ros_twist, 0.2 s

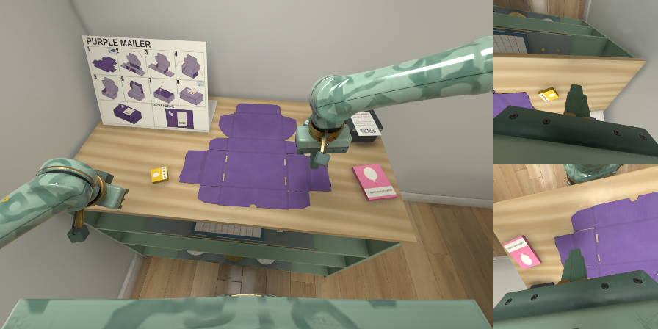R 447 -177 941, 0 -9 -100, 4 99 -9, 0. L 374 350 902, 37 23 -90, 15 94 30, 0. Base. Head 0 55. Camera 126 1 1398, 57 0 -82, 0 -100 0

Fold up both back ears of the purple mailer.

right_twist: {linear: {x: 0.095, y: -0.180, z: -0.109}, angular: {x: -0.12, y: 0.00, z: -0.04}}
right_gripper: {position: 0.000}
left_twist: {linear: {x: 0.193, y: -0.144, z: -0.038}, angular: {x: 0.06, y: 0.21, z: 0.05}}
left_gripper: {position: 0.000}
cmd_vel: {linear: {x: 0.000, y: 0.000}, angular: {z: 0.00}}
head: {pan: 0.00, tilt: 0.00}
